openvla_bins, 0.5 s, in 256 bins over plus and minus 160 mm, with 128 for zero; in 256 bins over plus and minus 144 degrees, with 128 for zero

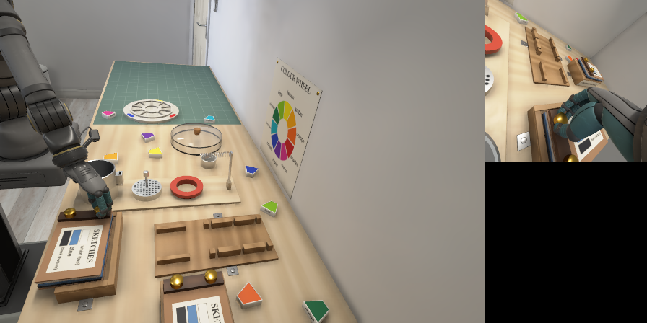R -322 106 639, -14 83 55, 79 42 -44, 13, tips 13 26 104, 21 52 105, 5 51 105. Base. Camera 1350, 13 -83 -54

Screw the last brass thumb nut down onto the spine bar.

129 128 127 124 154 145 1 128 128 128 128 128 128 128 128 128 128 128 128
